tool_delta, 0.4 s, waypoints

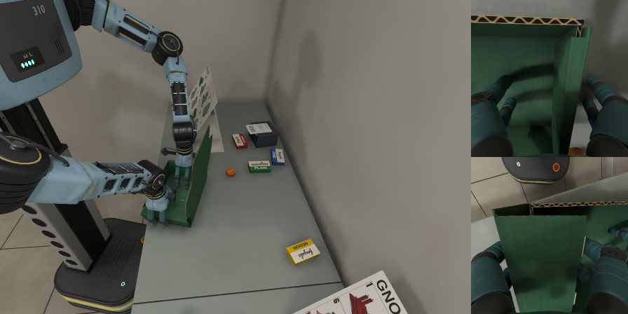R -185 680 487, 3 98 22, 15 -22 96, 64, tips 18 -46 132, 19 35 131, -19 33 130, -19 -44 133. L -144 707 682, 0 100 2, 13 -2 99, 100, tips 19 58 131, 19 -58 131, -19 -58 131, -19 58 131. Base. Camera 1524, 5 66 75, 100 -8 0

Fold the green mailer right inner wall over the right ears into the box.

R500499472466501499528t500492499i500520501m500521501r500488497 L500500505496501500501t500500499i500500500m500500501r500500500
